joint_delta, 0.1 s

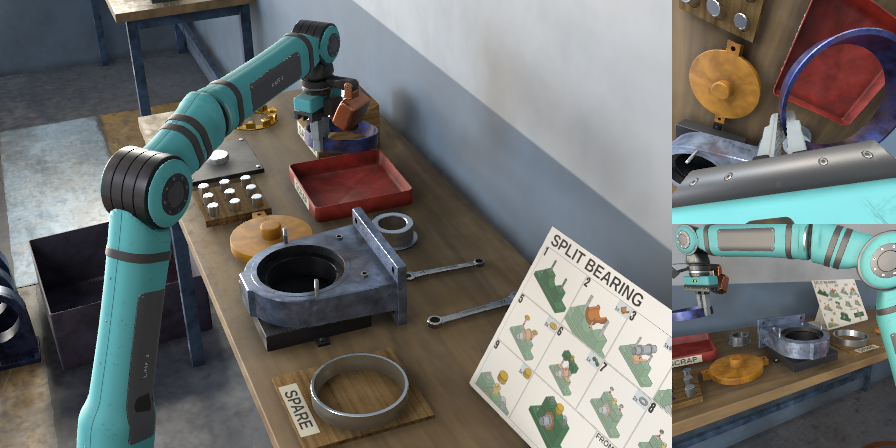R joints -27 17 71 -1 93 95, 743 344 181, -1 -1 -100, 93 37 -1, 9. Camera -222 -1222 1054, 46 73 -50, 83 -56 -5

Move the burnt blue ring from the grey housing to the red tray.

R493552452498482457491
